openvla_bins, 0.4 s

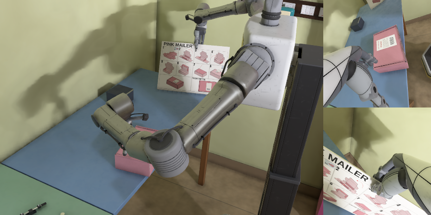R 217 -376 2224, -10 98 15, 15 -14 98, 0, tips 18 45 134, 26 57 135, 6 58 135, -11 60 131. L -136 148 1414, -2 93 36, 8 36 -93, 104, tips 9 10 133, 25 -112 135, 7 -113 135, -11 -113 131. Base. Camera 1051, 3 -86 -51

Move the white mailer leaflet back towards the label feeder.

124 130 100 152 130 126 0 128 128 128 128 127 128 128 127 128 128 127 128 128 128 128 128 128 128 255 128 128 128 128 128 128 128 128 128 128 128 128 128 128 128
